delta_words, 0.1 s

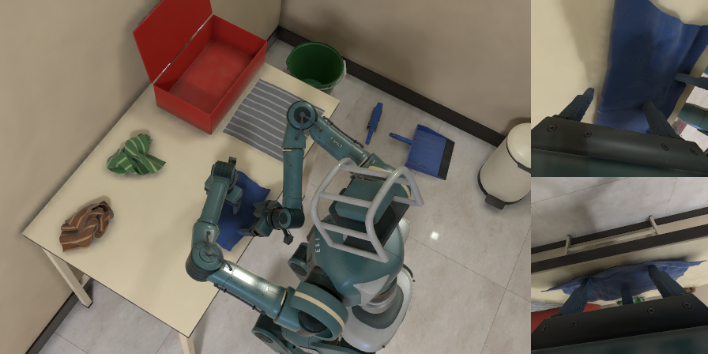R 69 1741 774, -57 76 31, -48 0 -88, 96. L -17 1724 818, 0 100 0, 87 0 -50, 86. Base. Camera 1758, 6 88 47, 100 -7 0

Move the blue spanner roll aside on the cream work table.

R right 1 down 4 tipright 1 L left 1 down 4 away 1 B500500500
